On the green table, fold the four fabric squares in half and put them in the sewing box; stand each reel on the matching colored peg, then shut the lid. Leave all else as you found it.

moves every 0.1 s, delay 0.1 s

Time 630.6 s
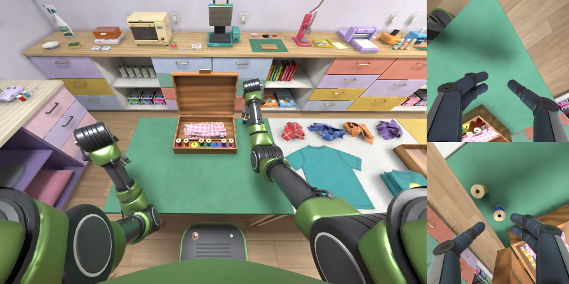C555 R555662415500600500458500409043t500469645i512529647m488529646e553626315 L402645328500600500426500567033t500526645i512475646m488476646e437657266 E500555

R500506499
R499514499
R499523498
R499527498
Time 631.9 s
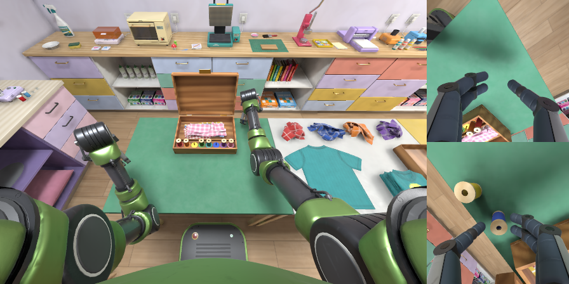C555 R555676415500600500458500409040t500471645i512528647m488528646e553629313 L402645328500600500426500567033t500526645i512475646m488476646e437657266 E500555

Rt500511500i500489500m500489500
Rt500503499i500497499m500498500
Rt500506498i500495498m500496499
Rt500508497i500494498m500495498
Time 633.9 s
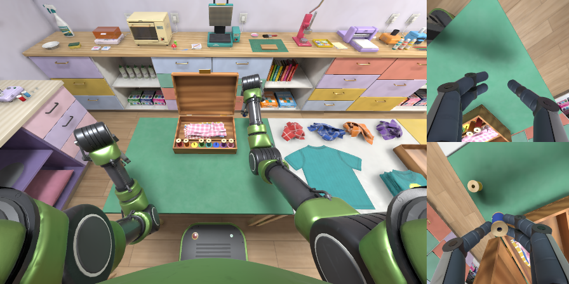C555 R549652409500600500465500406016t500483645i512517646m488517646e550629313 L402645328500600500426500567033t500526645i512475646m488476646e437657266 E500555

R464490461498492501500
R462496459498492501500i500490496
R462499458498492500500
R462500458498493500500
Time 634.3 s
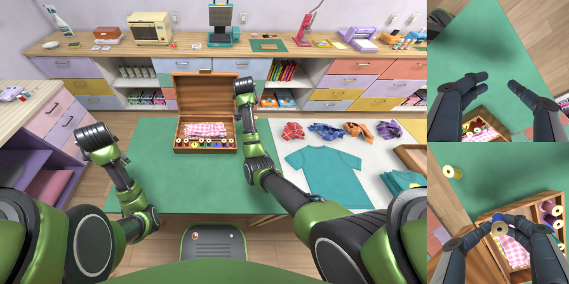C555 R537649397499600499473499404016t500483644i512517646m488516646e547634307 L402645328500600500426500567033t500526645i512475646m488476646e437657266 E500555

R461500458498493501500
R461500458499493501500
R461500458499492501500
R462501458499493500500
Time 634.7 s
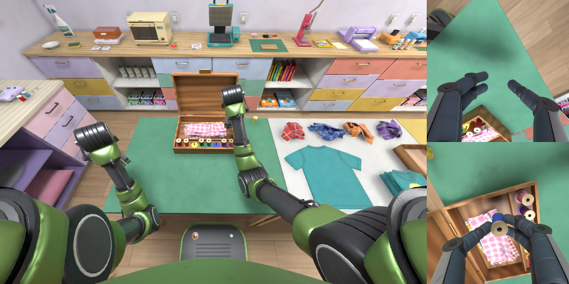C555 R520650380499600498484497401016t500483644i512517646m488516646e540642296 L402645328500600500426500567033t500526645i512475646m488476646e437657266 E500555

R464505460498493500500
R468510464498494501500
R477517474
R487521485
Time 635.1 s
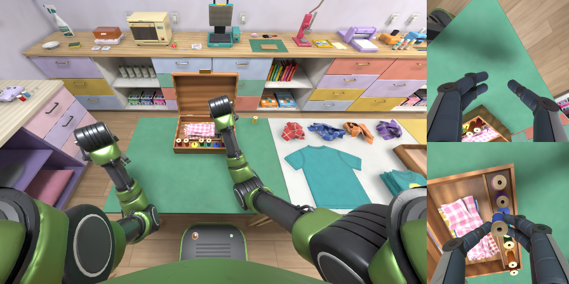C555 R508653367499600496491496400016t500483644i512517646m488516646e537646288 L402645328500600500426500567033t500526645i512475646m488476646e437657267 E500555

R495516494
hold
R501501499
hold
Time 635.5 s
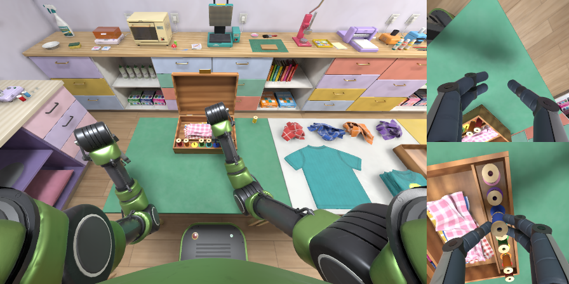C555 R507657366499600495491495400016t500483644i512517646m488516646e537648285 L402645328500600500426500567033t500526645i512475646m488476646e437657266 E500555

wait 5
R502501499501500500500
R502502499502500499500
R501504498
R501505498
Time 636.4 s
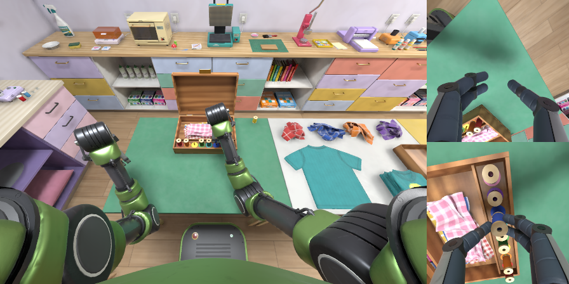C555 R507658366500600497491497400016t500483644i512517646m488516646e538648284 L402645328500600500426500567033t500526645i512475646m488476646e437657266 E500555

R501507499501500500500
R501508499
R501509499
R501509499
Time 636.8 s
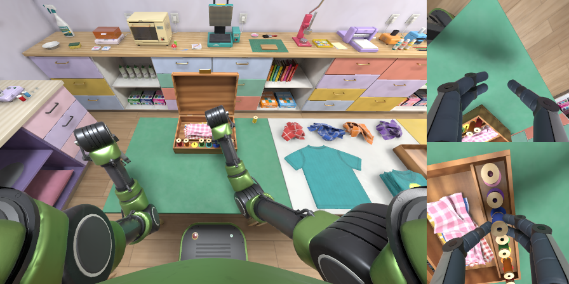C555 R507660366500600498491497400016t500483644i512517646m488516646e538649283 L402645328500600500426500567033t500526645i512475646m488476646e437657266 E500555

R501509499
R500509499
R500508499
R501506499
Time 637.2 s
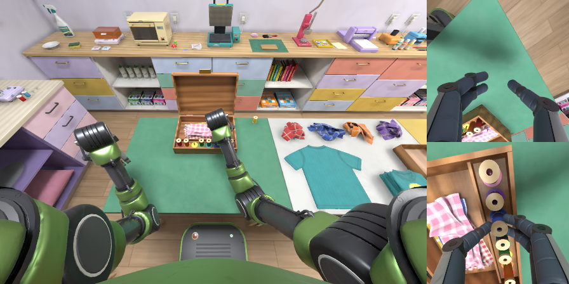C555 R507664366500600497491497400016t500483644i512517646m488516646e539650281 L402645328500600500426500567033t500526645i512475646m488476646e437657267 E500555

R501503500
R501502500
hold
hold
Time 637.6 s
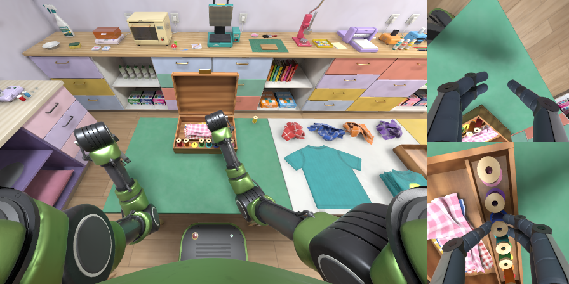C555 R507666366500600498491498400016t500483644i512517646m488516646e539650281 L402645328500600500426500567033t500526645i512475646m488476646e437657267 E500555

hold
Rt500507498i500493498m500494498
Rt500502499i500497499m500498499
Rt500499500i500501500m500501500
Rt500498500i500502500m500502500
Rt500497500i500503500m500503500
Rt500496500i500504500m500504500
Rt500489500i500511500m500512500
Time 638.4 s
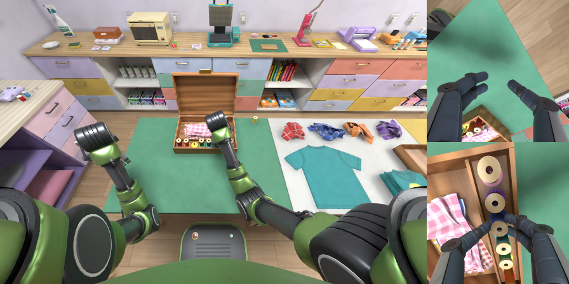C555 R507666366500600498491498400022t500480645i512520646m488519646e539650281 L402645328500600500426500567033t500526645i512475646m488476646e437657267 E500555

Rm500510500
Rt500493501m500507501
Rt500497501
hold
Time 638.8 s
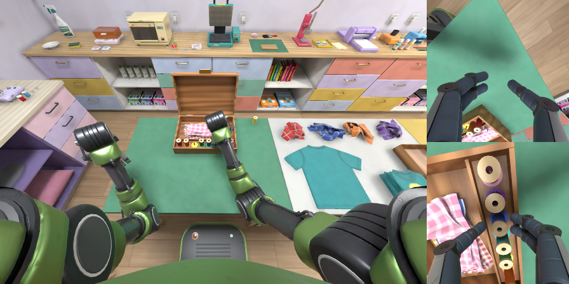C555 R507666366500600498491498400042t500470645i512530646m488529647e539650281 L402645328500600500426500567033t500526645i512475646m488476646e437657267 E500555

Rt500499500
hold
hold
R501499499
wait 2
R501486499
R503473500
R511464508500501500500
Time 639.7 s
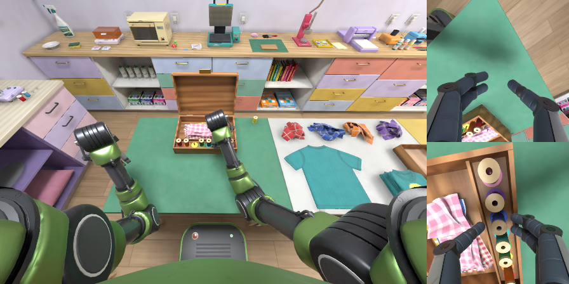C555 R507662366500600498491498400043t500469645i512530646m488529647e538649282 L402645328500600500426500567033t500526645i512475646m488476646e437657267 E500555

R521465516500503500500
R532475525500504500500
R539487530500506500500
R543497533501506500500
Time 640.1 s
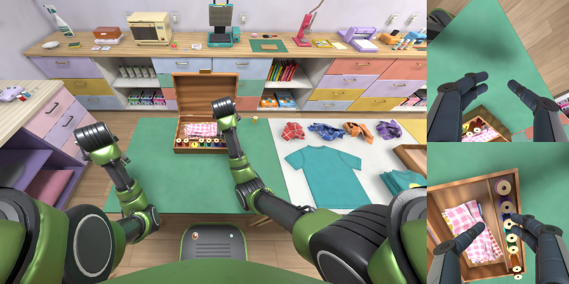C555 R517653374500600497487497401043t500469645i512530646m488529647e540645291 L402645328500600500426500567033t500526645i512475646m488476646e437657266 E500555

R544501535501507500500
R545503535501507500500
R545503536501508500500
R546503536501508499500
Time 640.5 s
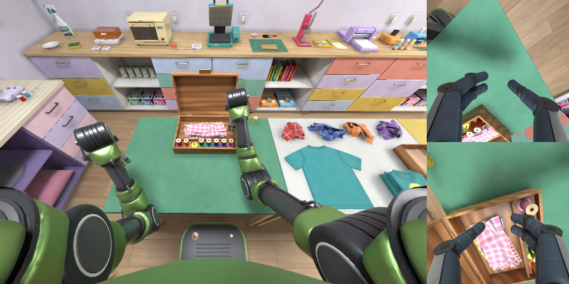C555 R533653387499600498478498403043t500469645i512530646m488529647e545641298 L402645328500600500426500567033t500526645i512475646m488476646e437657266 E500555

R545503535501507499500
R544503535502507499500
R544503534502507500500
R544503534501507500500
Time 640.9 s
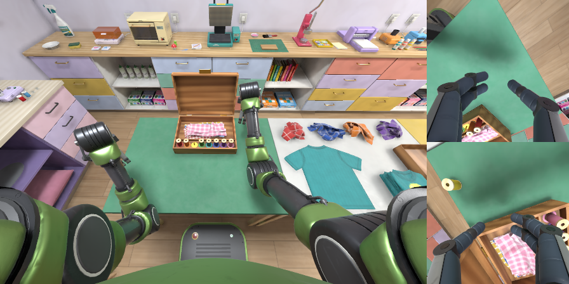C555 R549655400500600499469499405043t500469645i512530646m488529647e551636306 L402645328500600500426500567033t500526645i512475646m488476646e437657266 E500555

R544503534501507500500
R543506534501507499500
R541511533502507499500
R534516527
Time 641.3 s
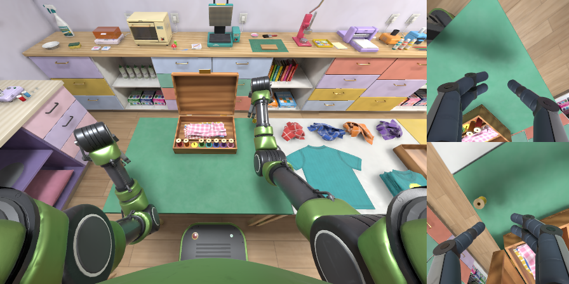C555 R565657413500600499460499408043t500469645i512530646m488529647e558627314 L402645328500600500426500567033t500526645i512475646m488476646e437657266 E500555

R525518519501503500500
R513513509
R505506503501501500500
hold
